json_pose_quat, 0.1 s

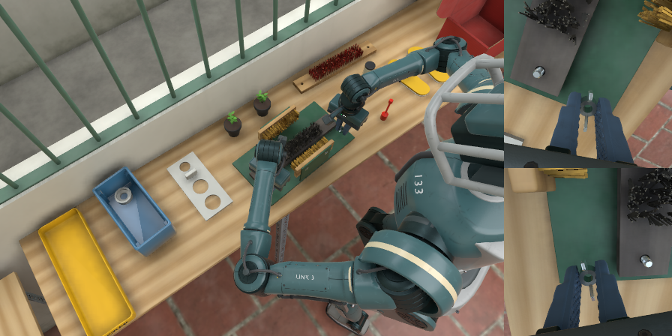R 380 -183 49, 1 0 -100, 100 -5 1, 16. L 449 109 53, 0 -1 -100, -100 2 0, 16. Base. Camera 164 495 1166, 29 -32 -90, -79 -61 -4
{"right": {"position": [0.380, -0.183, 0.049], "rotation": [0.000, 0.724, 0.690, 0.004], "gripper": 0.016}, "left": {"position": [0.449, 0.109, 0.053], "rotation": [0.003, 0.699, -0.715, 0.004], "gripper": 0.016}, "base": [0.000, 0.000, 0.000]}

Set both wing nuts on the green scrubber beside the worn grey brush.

{"right": {"position": [0.372, -0.181, 0.028], "rotation": [0.001, 0.765, 0.644, 0.004], "gripper": 0.000}, "left": {"position": [0.440, 0.111, 0.032], "rotation": [0.004, 0.644, -0.765, 0.004], "gripper": 0.000}}
